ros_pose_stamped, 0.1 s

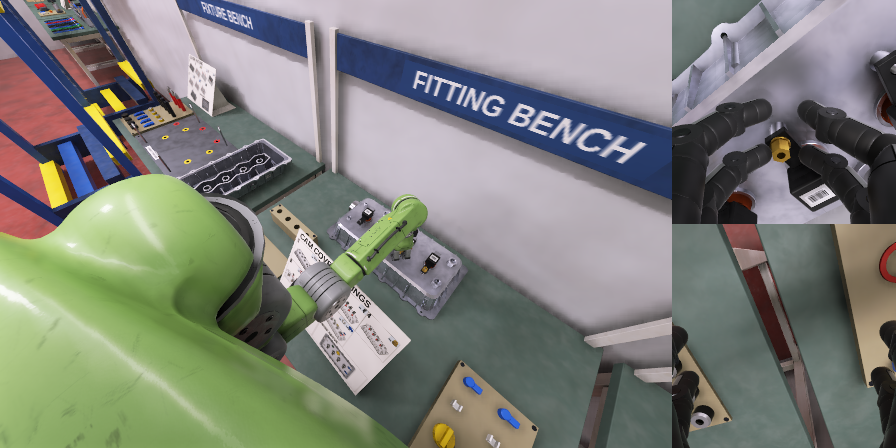R 147 -494 168, 0 0 -100, 42 91 0, 126, tips 18 -74 147, 18 74 147, -18 74 147, -18 -74 147. L 550 125 98, 15 -2 -99, 71 70 9, 17, tips 18 16 147, 18 -16 147, -18 -16 147, -18 20 147. Base. Head 38 53. Camera 91 45 803, 47 37 -80, 61 -79 0
right_pose: {position: {x: 0.1473, y: -0.4941, z: 0.1675}, orientation: {x: 0.217, y: 0.976, z: -0.002, w: 0.000}}
right_gripper: {position: 0.1261}
right_thumb: {thumb_x: 0.0184, thumb_y: -0.0738, thumb_z: 0.1467}
right_index: {index_x: 0.0184, index_y: 0.0737, index_z: 0.1467}
right_middle: {middle_x: -0.0184, middle_y: 0.0737, middle_z: 0.1467}
right_ring: {ring_x: -0.0184, ring_y: -0.0737, ring_z: 0.1467}
left_pose: {position: {x: 0.5497, y: 0.1250, z: 0.0977}, orientation: {x: 0.389, y: 0.918, z: 0.021, w: 0.070}}
left_gripper: {position: 0.0165}
left_thumb: {thumb_x: 0.0185, thumb_y: 0.0163, thumb_z: 0.1467}
left_index: {index_x: 0.0184, index_y: -0.0163, index_z: 0.1468}
left_middle: {middle_x: -0.0184, middle_y: -0.0165, middle_z: 0.1468}
left_ring: {ring_x: -0.0184, ring_y: 0.0195, ring_z: 0.1472}
base: {forward: 0.0000, left: 0.0000, turn_left: 0.000}
head: {pan: 0.662, tilt: 0.925}

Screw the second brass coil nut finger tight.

right_pose: {position: {x: 0.1473, y: -0.4940, z: 0.1673}, orientation: {x: 0.217, y: 0.976, z: -0.002, w: 0.001}}
right_index: {index_x: 0.0184, index_y: 0.0736, index_z: 0.1467}
right_middle: {middle_x: -0.0184, middle_y: 0.0736, middle_z: 0.1467}
left_pose: {position: {x: 0.5447, y: 0.1172, z: 0.0963}, orientation: {x: 0.144, y: 0.987, z: 0.004, w: 0.070}}
left_thumb: {thumb_x: 0.0185, thumb_y: 0.0157, thumb_z: 0.1466}
left_index: {index_x: 0.0184, index_y: -0.0166, index_z: 0.1469}
left_middle: {middle_x: -0.0184, middle_y: -0.0167, middle_z: 0.1466}
left_ring: {ring_x: -0.0184, ring_y: 0.0169, ring_z: 0.1470}
head: {pan: 0.659, tilt: 0.924}
